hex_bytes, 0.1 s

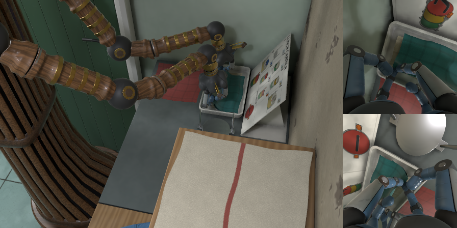R 128 1277 1202, 17 98 6, -83 11 54, 0, tips 0 0 172, 34 0 132, 0 17 180, -34 0 132. L 182 1277 1394, 20 96 18, 76 -3 -65, 0, tips 0 0 172, 34 0 132, 2 -17 181, -34 0 132. Base. Camera 2155, -5 75 66, 100 6 0

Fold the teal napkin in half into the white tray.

81883C8287E47FD804FFF8008008008008008008008008008008008007D67C78268157F1806FFF800800800800800800800800800800800800800800800
